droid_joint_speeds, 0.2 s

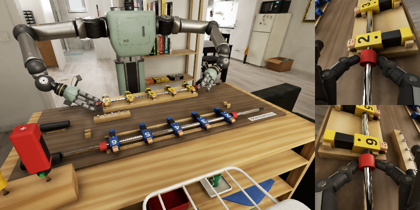R joints 78 86 -105 107 -26 40 109, 458 -291 47, 21 84 -50, 93 -1 38, 26, tips 0 -24 144, 23 78 145, 0 20 146, -23 78 145. L joints 66 84 -91 105 -30 42 108, 462 284 48, 18 -85 -49, -93 2 -36, 27, tips 0 24 144, 23 -78 144, 0 -20 147, -23 -88 140. Torso joints 672. Base. Camera 1250 -247 424, -83 29 -47, 34 94 -2

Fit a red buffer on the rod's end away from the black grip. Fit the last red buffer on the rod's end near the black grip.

[0.01, 0.02, 0.01, 0.02, -0.02, 0.00, 0.00, 0.67, 0.000, -0.038, 0.000, 0.000, 0.057, -0.030, 0.000, 0.050, 0.000, 0.000, 0.067, -0.036, 0.01, 0.01, 0.01, 0.00, -0.02, 0.01, 0.00, 0.66, 0.000, 0.047, -0.001, 0.000, -0.056, -0.030, 0.000, -0.038, 0.000, 0.000, -0.032, -0.027, 0.000, 0.000, 0.000, 0.00]
